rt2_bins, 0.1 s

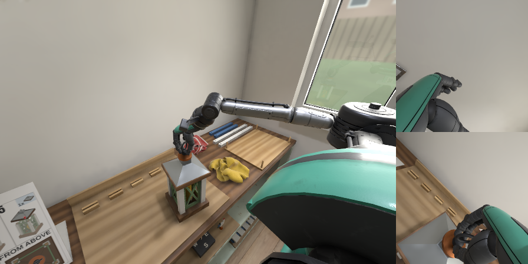R 443 -355 303, 0 -1 -100, 99 16 0, 13, tips 14 31 124, 24 59 125, 6 60 125, -10 41 58, -22 40 53. L 464 295 645, 22 -97 2, -97 -22 -9, 96, tips 15 12 123, 21 -106 124, 4 -106 125, -13 -107 122, -28 -104 102. Base. Head -44 30. Camera 69 -63 656, 62 -60 -50, -69 -72 1

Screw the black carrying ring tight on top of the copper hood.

0 128 128 128 127 128 91 255 128 128 128 128 128 128 128 128 128 128 129 127 128 129 127 128 128 128 128 128 128 0 128 128 128 128 128 128 128 128 128 128 128 128 128 128 128 128 128 128 128 128
